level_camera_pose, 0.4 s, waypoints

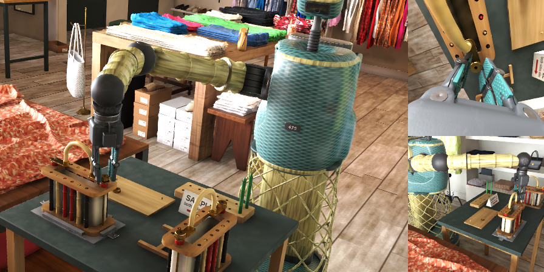R -206 615 1253, 0 100 0, 93 0 37, 26. Base. Camera 801, 4 36 93, 99 -10 0
R448654563500600500593500537026 B500500500

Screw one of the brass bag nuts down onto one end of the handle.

R448654563496600502547500588026
